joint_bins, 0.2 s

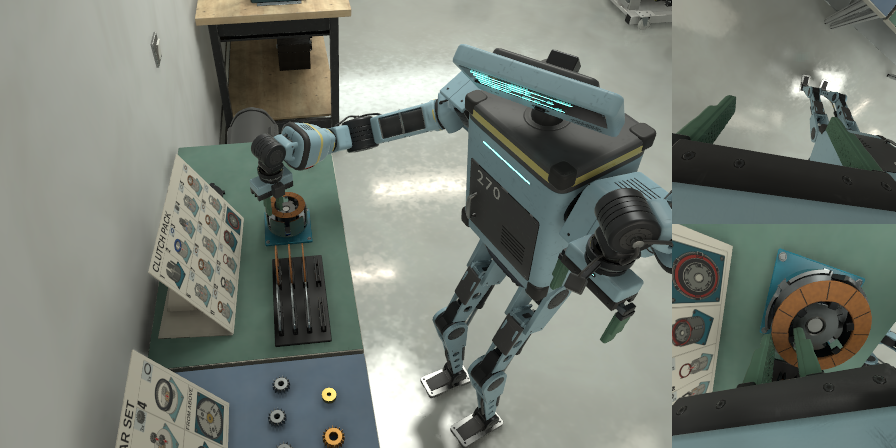R joints 65 36 -34 69 50 -107 93, 554 -388 107, 2 0 -100, -98 -18 -2, 25. L joints 20 125 17 110 133 -101 26, 276 408 446, 0 0 -100, 0 -100 0, 110. Torso joints 512. Base. Camera 879 732 1217, -29 -63 -71, -90 43 -1

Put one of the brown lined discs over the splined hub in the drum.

129 127 128 124 128 128 126 30 128 128 128 128 128 128 128 255 128 128 128 128
